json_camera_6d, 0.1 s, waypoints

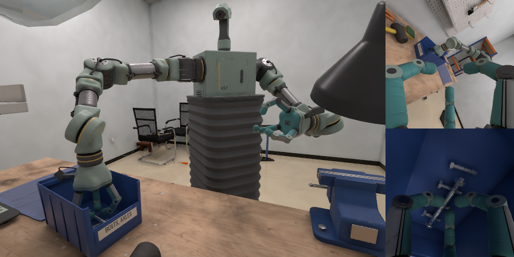R -259 235 535, 3 98 20, 54 -19 82, 20, tips 0 -18 133, 15 9 133, -15 9 133. L 192 -13 555, -97 5 -25, 0 -98 -19, 50, tips 0 33 134, 28 -16 134, -28 -16 134. Camera 354, -3 -98 -20
{"right": {"position": [-0.259, 0.235, 0.535], "rotation": [-0.843, -0.084, 0.531, 0.537, -0.186, 0.823], "gripper": 0.020, "thumb": [0.000, -0.018, 0.133], "index": [0.015, 0.009, 0.133], "middle": [-0.015, 0.009, 0.133]}, "left": {"position": [0.192, -0.013, 0.555], "rotation": [0.255, 0.187, -0.949, 0.003, -0.981, -0.193], "gripper": 0.050, "thumb": [0.000, 0.033, 0.134], "index": [0.028, -0.016, 0.134], "middle": [-0.028, -0.016, 0.134]}}

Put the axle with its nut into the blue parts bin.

{"right": {"position": [-0.262, 0.159, 0.519], "rotation": [-0.839, -0.084, 0.538, 0.543, -0.188, 0.818], "gripper": 0.021, "thumb": [0.000, -0.019, 0.133], "index": [0.017, 0.010, 0.133], "middle": [-0.016, 0.009, 0.133]}, "left": {"position": [0.192, -0.013, 0.555], "rotation": [0.254, 0.187, -0.949, 0.003, -0.981, -0.192], "gripper": 0.050, "thumb": [0.000, 0.033, 0.134], "index": [0.028, -0.016, 0.134], "middle": [-0.029, -0.017, 0.134]}}
